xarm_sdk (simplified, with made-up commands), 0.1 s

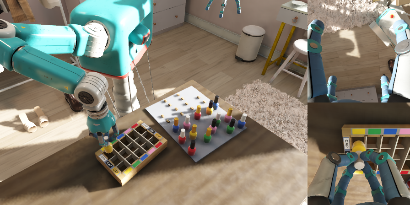R 218 -547 117, 1 0 -100, 94 33 1, 10, tips 0 -11 122, 12 0 123, 0 13 122, -11 0 123. L 476 194 302, 0 0 -100, 0 -100 0, 126, tips 0 73 123, 73 0 123, 0 -73 123, -73 0 123. Base. Camera 518 -907 692, -25 69 -68, 94 33 -1
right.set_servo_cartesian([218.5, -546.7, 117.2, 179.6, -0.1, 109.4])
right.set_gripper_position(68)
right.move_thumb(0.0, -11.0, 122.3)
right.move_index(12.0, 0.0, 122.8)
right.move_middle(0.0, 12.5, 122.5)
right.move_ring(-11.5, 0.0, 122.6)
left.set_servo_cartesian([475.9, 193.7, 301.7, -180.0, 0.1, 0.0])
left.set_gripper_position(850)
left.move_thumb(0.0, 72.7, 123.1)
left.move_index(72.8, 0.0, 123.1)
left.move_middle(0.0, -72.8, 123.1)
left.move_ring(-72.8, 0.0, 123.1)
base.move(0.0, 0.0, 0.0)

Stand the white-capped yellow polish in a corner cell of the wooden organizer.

right.set_servo_cartesian([218.1, -547.0, 110.0, 179.4, -0.3, 109.3])
right.set_gripper_position(0)
right.move_thumb(0.0, 3.0, 113.5)
right.move_index(-9.9, 0.0, 108.2)
right.move_middle(0.0, -7.8, 109.5)
right.move_ring(9.5, 0.0, 109.1)
left.set_servo_cartesian([475.9, 193.6, 301.8, -180.0, 0.1, 0.0])
